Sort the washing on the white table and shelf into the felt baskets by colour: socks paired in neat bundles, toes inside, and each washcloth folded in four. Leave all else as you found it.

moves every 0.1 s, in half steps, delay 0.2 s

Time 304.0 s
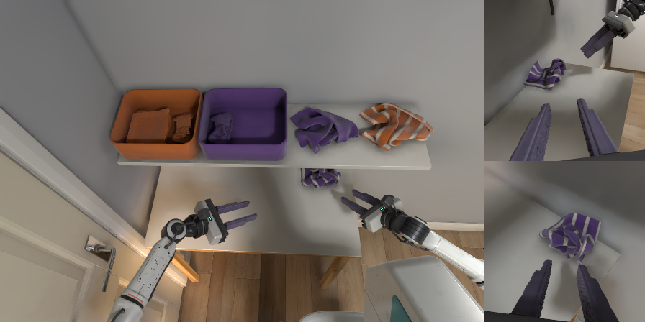C559 R571770375459561568586501551039e658745286 L487749354578547541547500412040e412701256

R506498510497506496500
hold
hold
hold
R500508504504500502497
R499518511509502504491
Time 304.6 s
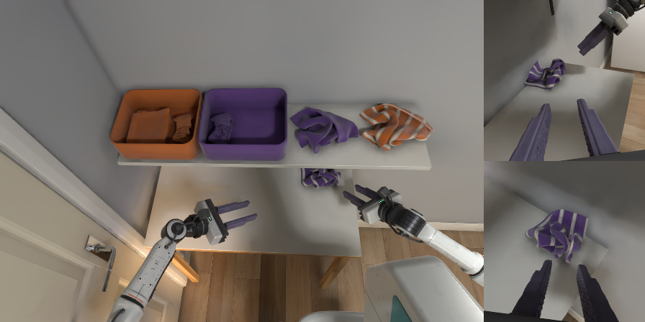C559 R573770378464564568589500546039e656744289 L487749354578547541547500412040e412701256

R498528517514504507500
R498532519518504509486
R499530515516504508500
R494518513514502507500e484534474
R483508512514500507500e440576453
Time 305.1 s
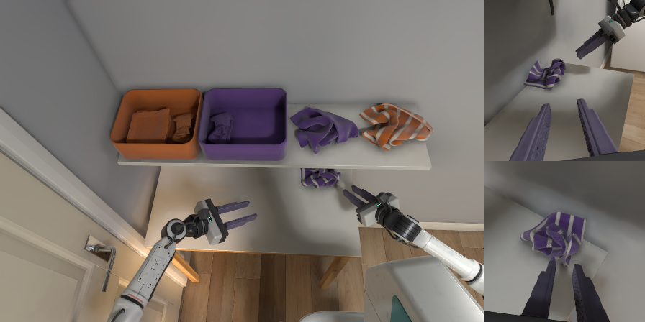C559 R572776382463554575590500544025e655752283 L487749354578547541547500412040e412701256

R492514512513502504495e385616416
R511532514513506504500e347616397
R515542516514508507500e377572418
R507536519511506505500e436528462
R496522522
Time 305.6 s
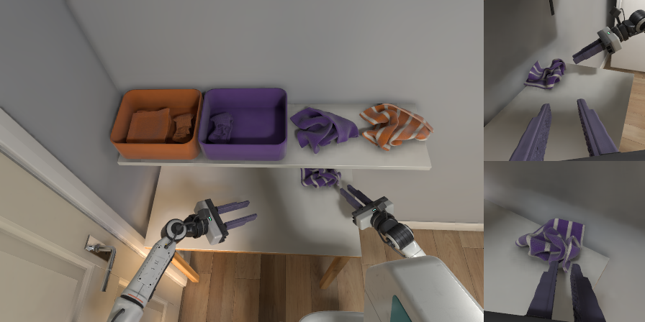C559 R571782385462542582591501542020e628775263 L487749354578547541547500412040e412701256

R490514522
R491508518502500501500
R496504509
hold
hold
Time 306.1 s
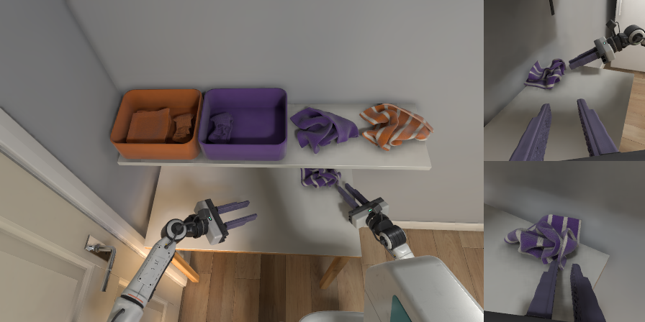C559 R571787391462537585591500541020e624775265 L487749354578547541547500412040e412701256

R494502504500500500503
R488504507
R487504514
R490504520
R491504522
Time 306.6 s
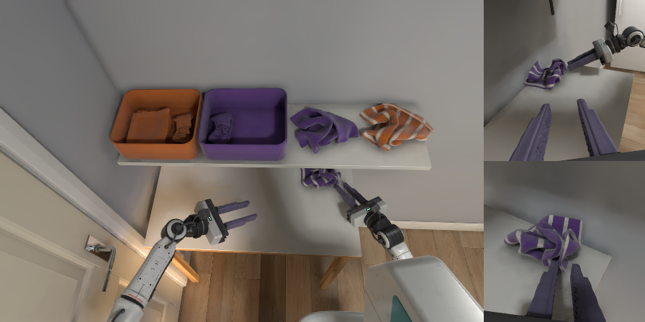C559 R569787392462537585591500541023e622775266 L487749354578547541547500412040e412701256

R490502522
R491504518
R496502513
hold
R499500502
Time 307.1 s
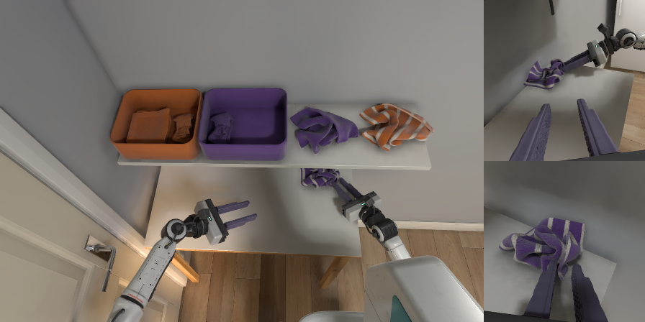C559 R566789397462537585591500541023e619773271 L487749354578547541547500412040e412701256

hold
hold
hold
R500500500500502500489
hold
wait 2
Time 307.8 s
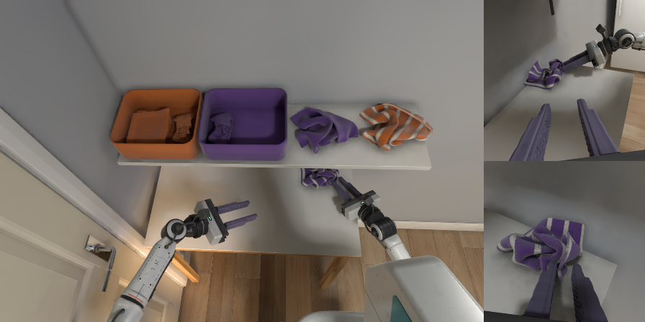C559 R566788398463537585592500540023e618773271 L487749354578547541547500412040e412701256

hold
hold
hold
hold
R500500500500500500497
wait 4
R500500500500500500497
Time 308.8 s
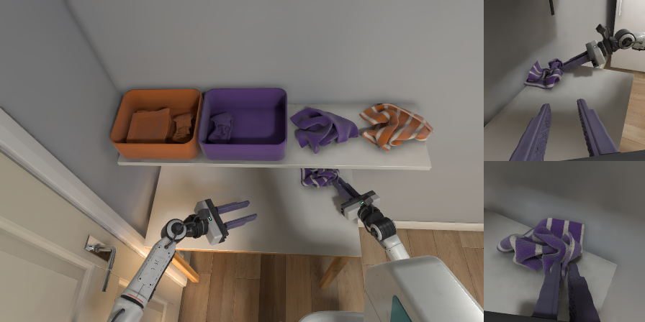C559 R566789398463537585592500540008e618773271 L487749354578547541547500412040e412701256

hold
hold
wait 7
R504492497496492498500
R505484494494484495500
R506474492490478493500
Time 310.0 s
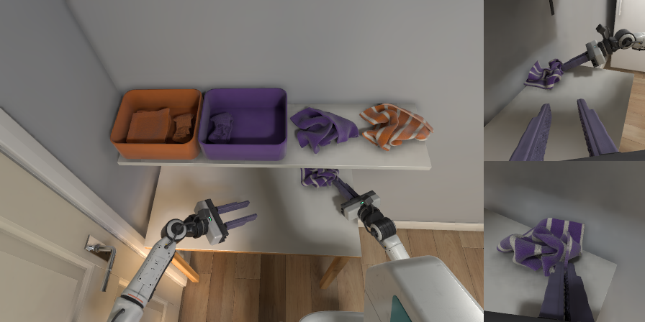C559 R566788398461538584591500542003e621773272 L487749354578547541547500412040e412701256

R504468487486474491500
R504464473489474486500
R501464461494476479500
R499466455497478474500
R498466454498480472500
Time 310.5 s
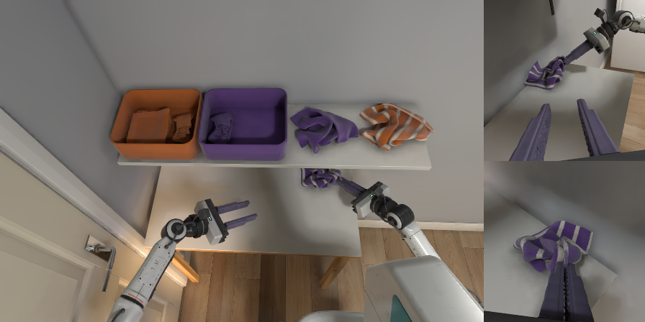C559 R568779392450551570579494561003e636764280 L487749354578547541547500412040e412701256

R496466454500482473500
R496464454500482473500
R492462456500484473500
R486458455501486474500
R486456455501488474500e494480530
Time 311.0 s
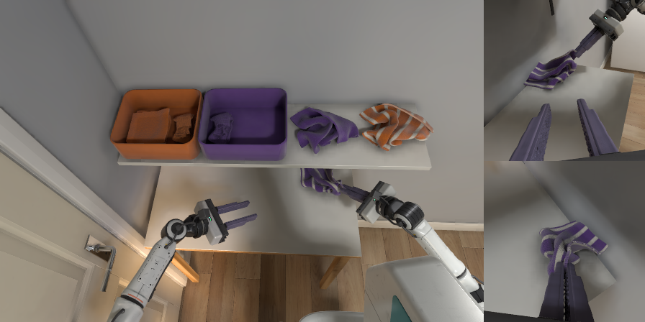C559 R566769379454564562564475573003e642758286 L487749354578547541547500412040e412701256

R486458455501488474500
R486458455501488476500
R486456455501488476500
R484454455501488474500
R484454455501488474500e485450548
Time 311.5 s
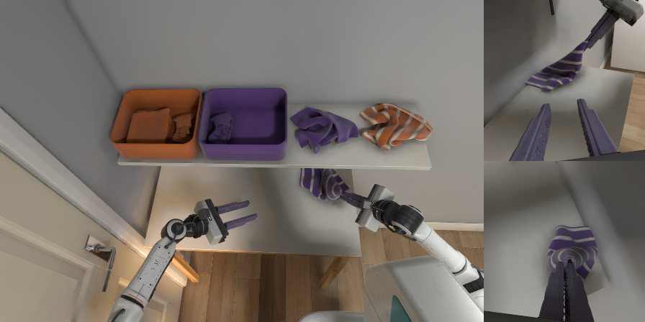C559 R563757366464573558547460579003e640751295 L487749354578547541547500412040e412701256

R486452460495488478500e491428556
R486450464490488480500e492410558
R484448468490488480500e489404555
R484446468490488480500e485400548
R484446468487488480500e483398540
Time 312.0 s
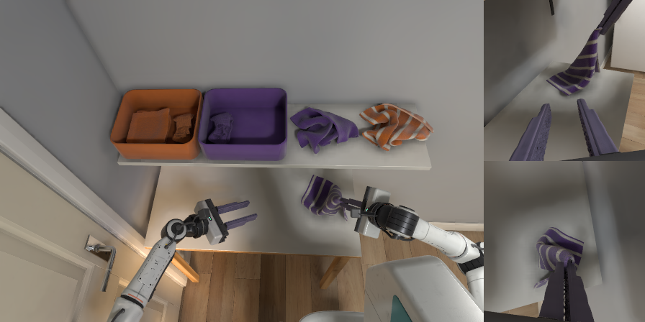C559 R559743355475582552529455585003e637730310 L487749354578547541547500412040e412701256

R484444468487488480500e478398532
R484444468489488481500e478398523
R486444469489488481500e476396513 Le499502502
R488442474489492481500e472398507
R491440482491496482500e470398499
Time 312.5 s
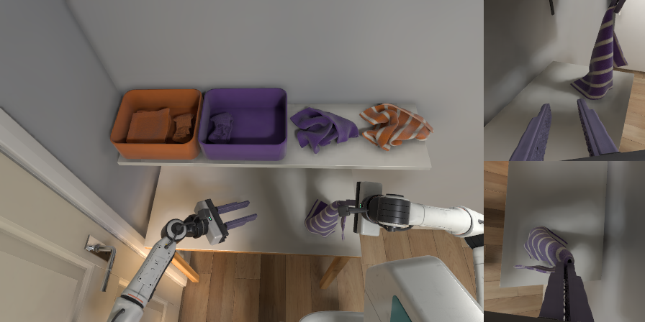C559 R555728346486590541511461591003e631701318 L487749354578547541547500412040e412701256

R492438489490500484500e469398490
R495436496492504485500e466402483
R496442498494506486500e468416480
R496450498494504488500e468432480
R496462498495504491500e473450482
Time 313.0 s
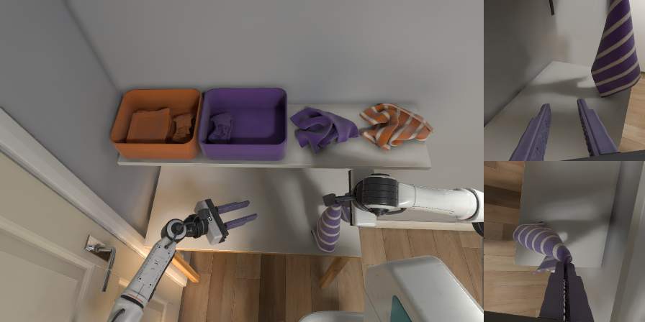C559 R553711344501594533506467594003e622674315 L487749354578547541547500412040e412701256

R498472499498502495500e482466487
R498484499499500497500e490482493
hold
hold
hold
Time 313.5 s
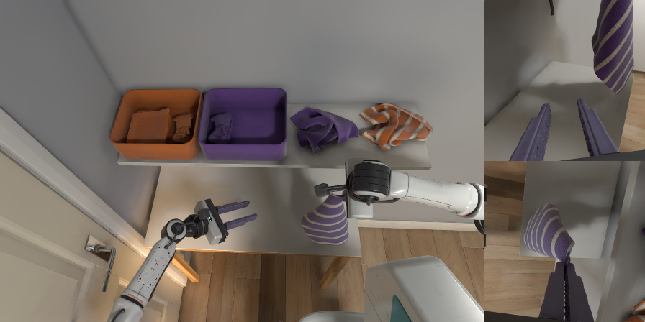C559 R552704343507595530506469595003e617666312 L487749354578547541547500412040e412701256

hold
hold
hold
hold
hold
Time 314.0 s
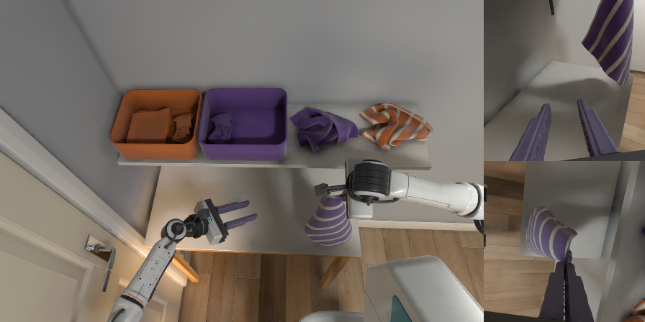C559 R552705343507595530506469595003e617666312 L487749354578547541547500412040e412701256

hold
hold
hold
hold
hold
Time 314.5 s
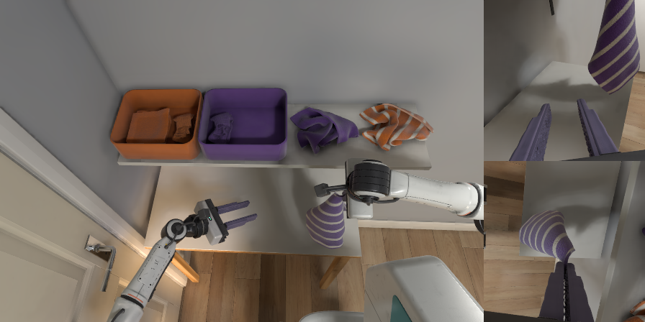C559 R552705343507595530506469595003e617666312 L487749354578547541547500412040e412701256

hold
hold
hold
hold
hold
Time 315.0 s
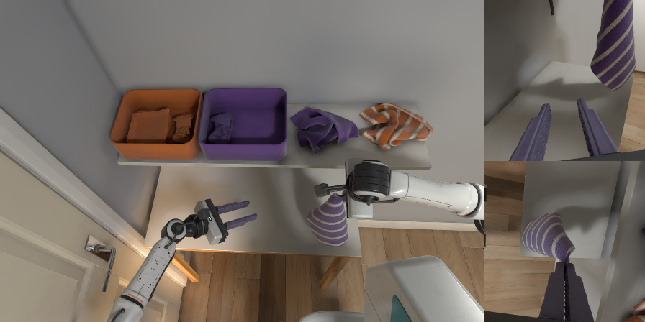C559 R552705343507595530506469595003e617666312 L487749354578547541547500412040e412701256

hold
hold
hold
hold
hold
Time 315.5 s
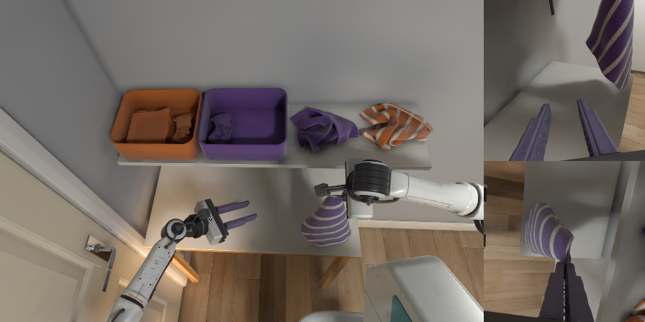C559 R552705343507595530506469595003e617666312 L487749354578547541547500412040e412701256

hold
hold
hold
hold
hold
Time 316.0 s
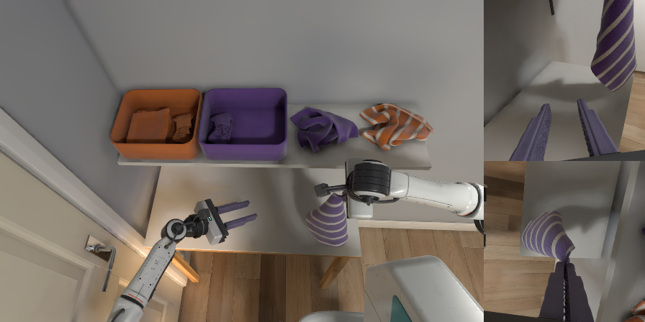C559 R552705343507595530506469595003e617666312 L487749354578547541547500412040e412701256

hold
hold
hold
hold
hold
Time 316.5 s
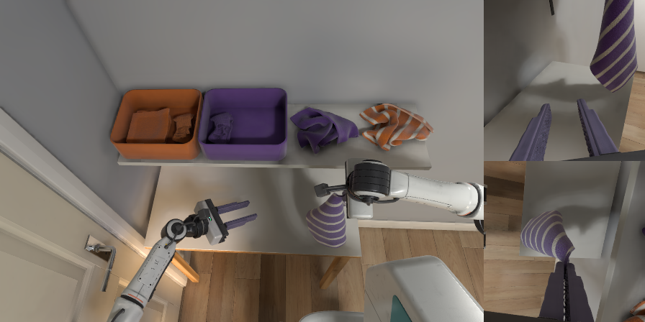C559 R552705343507595530506469595003e617666312 L487749354578547541547500412040e412701256

hold
hold
hold
hold
hold
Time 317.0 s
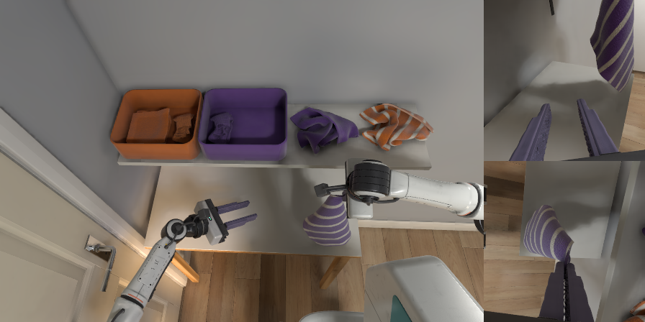C559 R552705343507595530506469595003e617666312 L487749354578547541547500412040e412701256

hold
hold
hold
hold
hold
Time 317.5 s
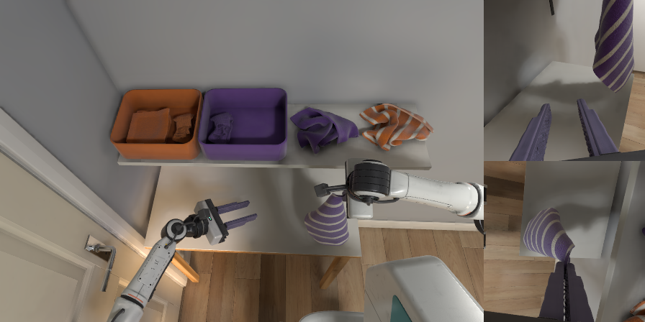C559 R552705343507595530506469595003e617666312 L487749354578547541547500412040e412701256

hold
hold
hold
hold
hold
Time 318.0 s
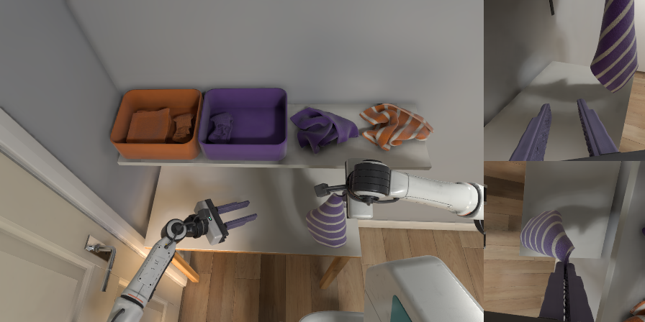C559 R552705343507595530506469595003e617666312 L487749354578547541547500412040e412701256

hold
hold
hold
hold
hold
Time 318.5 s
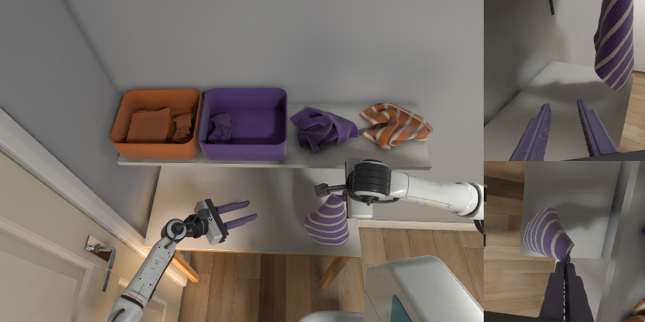C559 R552705343507595530506469595003e617666312 L487749354578547541547500412040e412701256

hold
hold
hold
hold
hold
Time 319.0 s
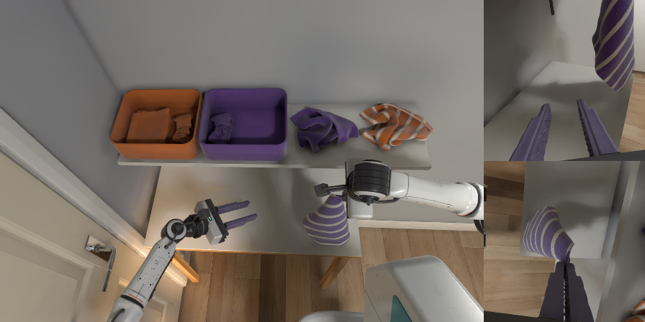C559 R552705343507595530506469595003e617666312 L487749354578547541547500412040e412701256

hold
hold
hold
hold
hold
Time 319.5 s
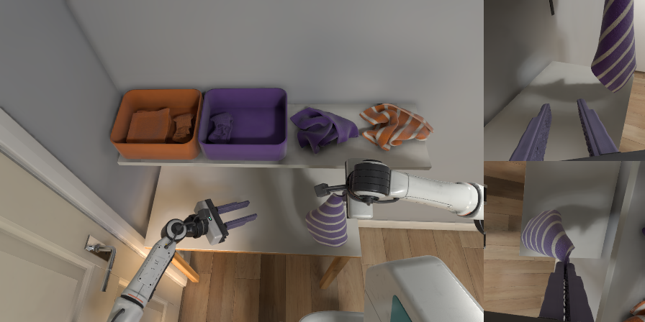C559 R552705343507595530506469595003e617666312 L487749354578547541547500412040e412701256

hold
hold
hold
hold
hold
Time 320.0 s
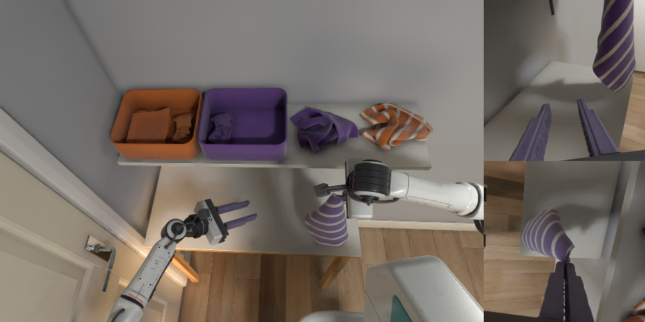C559 R552705343507595530506469595003e617666312 L487749354578547541547500412040e412701256

hold
hold
hold
hold
hold
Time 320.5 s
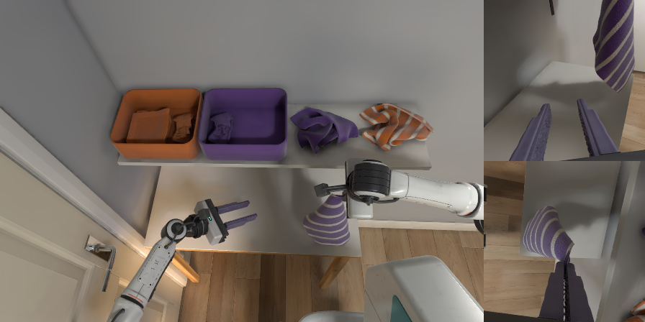C559 R552705343507595530506469595003e617666312 L487749354578547541547500412040e412701256

hold
hold
hold
hold
hold
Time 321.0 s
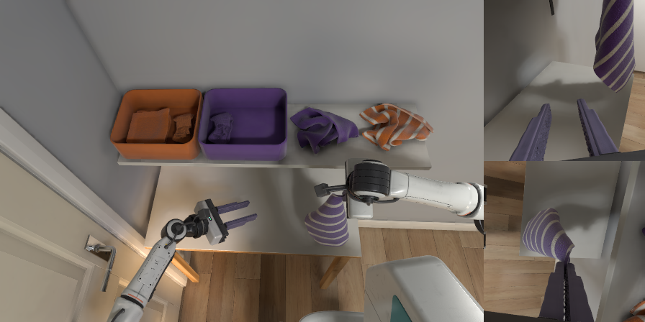C559 R552705343507595530506469595003e617666312 L487749354578547541547500412040e412701256

hold
hold
hold
hold
hold
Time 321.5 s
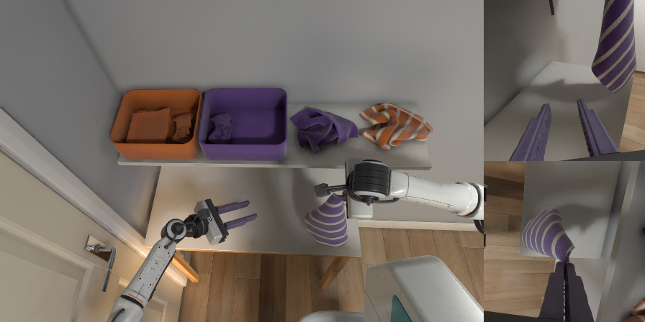C559 R552705343507595530506469595003e617666312 L487749354578547541547500412040e412701256

hold
hold
hold
hold
hold
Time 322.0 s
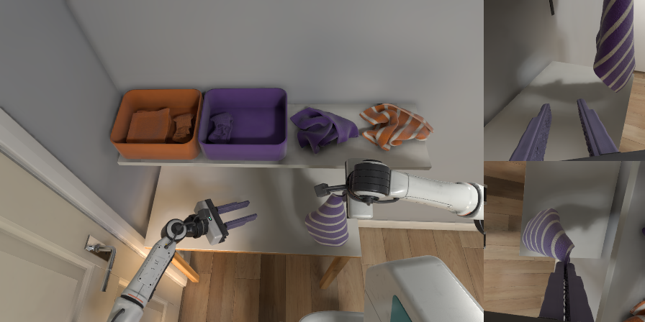C559 R552705343507595530506469595003e617666312 L487749354578547541547500412040e412701256

hold
hold
hold
hold
hold
hold
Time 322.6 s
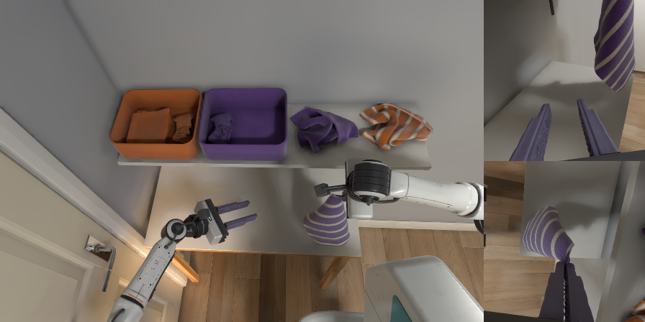C559 R552705343507595530506469595003e617666312 L487749354578547541547500412040e412701256

hold
hold
hold
hold
hold
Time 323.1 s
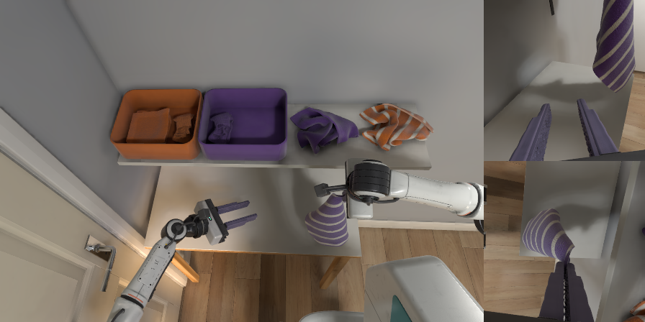C559 R552705343507595530506469595003e617666312 L487749354578547541547500412040e412701256

hold
hold
hold
hold
hold
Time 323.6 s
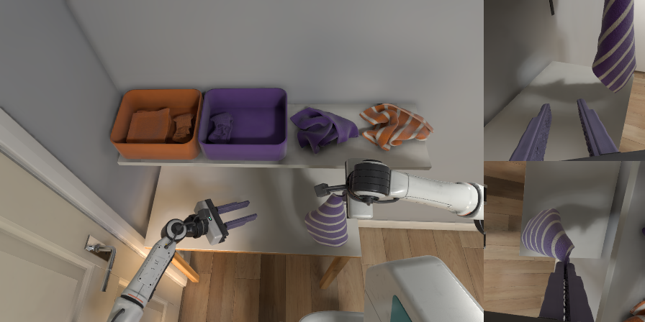C559 R552705343507595530506469595003e617666312 L487749354578547541547500412040e412701256

hold
hold
hold
hold
hold
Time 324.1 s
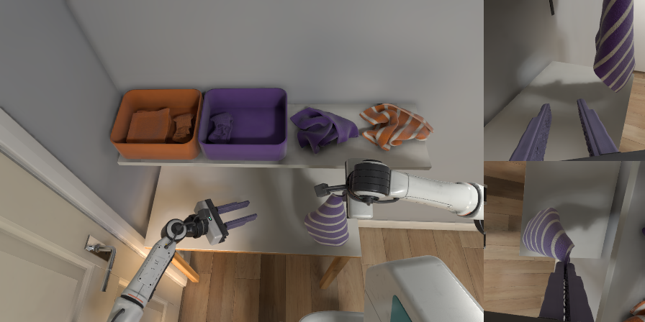C559 R552705343507595530506469595003e617666312 L487749354578547541547500412040e412701256

hold
hold
hold
hold
hold
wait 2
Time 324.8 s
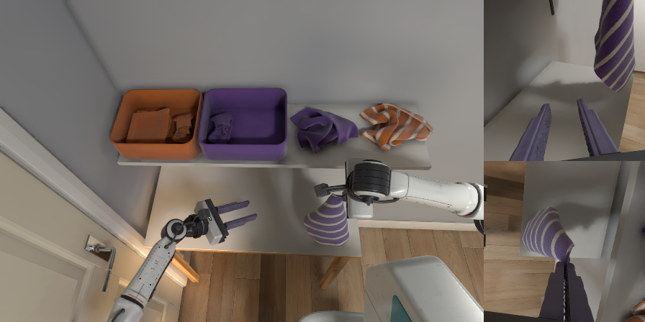C559 R552705343507595530506469595003e617666312 L487749354578547541547500412040e412701256

hold
hold
hold
hold
hold
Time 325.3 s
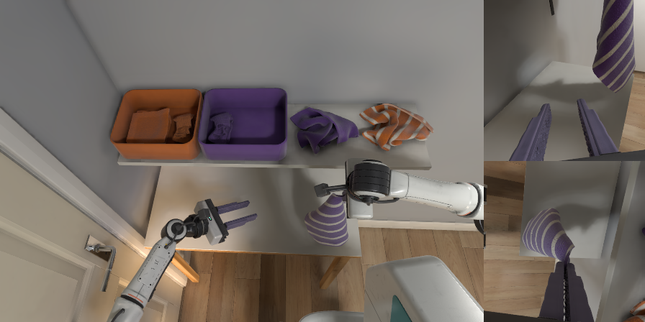C559 R552705343507595530506469595003e617666312 L487749354578547541547500412040e412701256

hold
R500500500500506500500 L501500498
R498500499500514504500e499486493 L502500496501500498500
R496500500501520507500e502476486 L501500494
R495498502500524509500e501474485 L502500492501500498500
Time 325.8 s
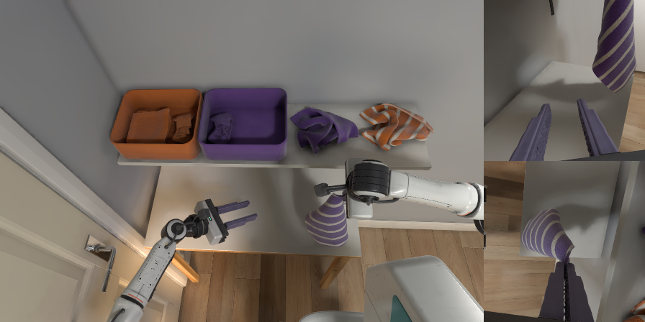C559 R552705343507595530510469595003e617665311 L487749354578547541547500412040e412701256

R495498502499526511500e501474485 L503500493501502498500
R493500501499526511500e502474483 L503500495501502498500
R493500501502526510500e500474482 L503500495
R494498499502526510500e499474484 L503500493501500498500
R496498500499526511500 L503500493
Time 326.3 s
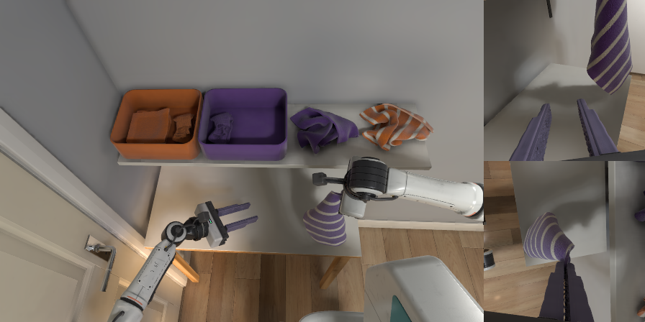C559 R550705344506596529534471589003e617658307 L488749352579545541546500411040e412701254

R495500502499528511500 L501500494501500498500
R494500504500526509500 L503500495
R493500501502526510500 L503500493501502498500
R494500499502526510500 L503500493501502498500
R495500502500526509500 L501500494501500498503
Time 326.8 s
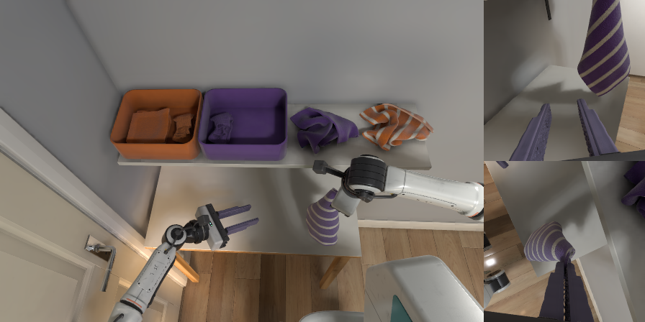C559 R549704344504596528558475577003e617656305 L488749350580544541546500411040e412700253

R495500502500526509500 L501500494501500498500
R493498501501526512500 L503500495501500498500
R493498501501526512500 L503500493501500498500
R495500502500526509500 L503500493501502498500
R495500502500526509500 L503500493501502498500
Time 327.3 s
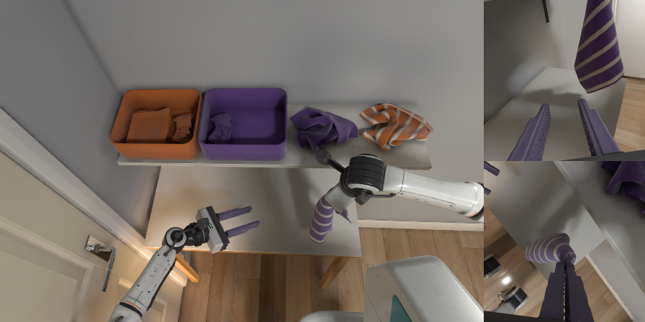C559 R547704344502596528578481560003e616655305 L489749348581542541545500411043e412700252

R493500501500526509500 L503500493501500498500
R495498502500528509500 L502500492501500498500
R495498502502526510500 L502500492
R495500502502526510500 L503500495501502498500
R495500502499526511500e496492494 L503500495
